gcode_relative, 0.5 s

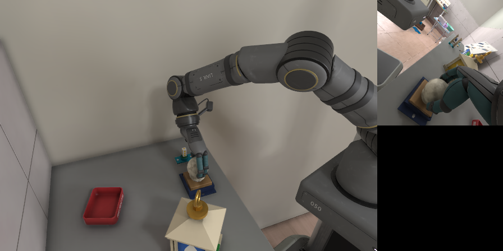R 338 -303 67, 0 0 -100, 33 94 0, 49, tips 11 8 104, 18 70 105, 3 70 105. Base. Camera 672 115 580, -48 -66 -58, -81 59 -1

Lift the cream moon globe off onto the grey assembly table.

G91 G1 X-0.2 Y-0.5 Z3.9 A-0.2 B-0.3 C0.8 S34.3
M100 (thumb) 0.8 1.1 -0.1
